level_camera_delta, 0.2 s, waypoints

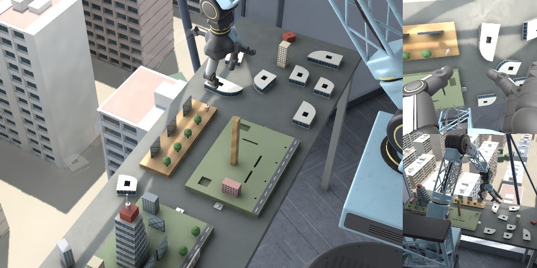R 65 1323 1529, 6 100 6, 57 -9 82, 69, tips 0 -47 175, 30 122 159, 0 45 178, -30 122 159. Base. Camera 1466, 0 72 69, 100 0 0

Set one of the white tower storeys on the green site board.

R497556554500495501501t500500500i500504496m500500500r500504496 B500500500
